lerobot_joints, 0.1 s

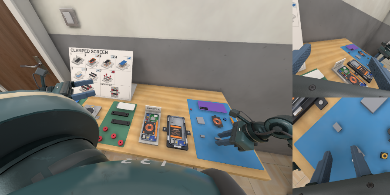R joints 63 45 -74 101 -97 70 -32, 461 -121 54, 4 38 -92, 99 -10 0, 36. L joints -39 20 73 125 126 -73 131, 258 431 250, 87 -49 -7, -48 -86 17, 110. Torso joints 433. Base. Camera 98 45 513, 61 40 -68, 55 -84 0
{"right_j1.pos": 63.0, "right_j2.pos": 44.5, "right_j3.pos": -74.5, "right_j4.pos": 101.1, "right_j5.pos": -97.4, "right_j6.pos": 70.3, "right_j7.pos": -32.3, "right_grip.pos": 33, "left_j1.pos": -38.9, "left_j2.pos": 20.3, "left_j3.pos": 73.5, "left_j4.pos": 124.7, "left_j5.pos": 126.0, "left_j6.pos": -72.6, "left_j7.pos": 131.5, "left_grip.pos": 100, "t1.pos": 432.5, "forward.pos": 0.0, "left.pos": 0.0, "turn_left.pos": 0.0}

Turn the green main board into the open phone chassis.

{"right_j1.pos": 62.5, "right_j2.pos": 45.9, "right_j3.pos": -72.3, "right_j4.pos": 93.8, "right_j5.pos": -89.1, "right_j6.pos": 71.5, "right_j7.pos": -51.5, "right_grip.pos": 33, "left_j1.pos": -38.9, "left_j2.pos": 20.3, "left_j3.pos": 73.5, "left_j4.pos": 124.7, "left_j5.pos": 126.0, "left_j6.pos": -72.6, "left_j7.pos": 131.5, "left_grip.pos": 100, "t1.pos": 432.5, "forward.pos": 0.0, "left.pos": -0.1, "turn_left.pos": 0.0}
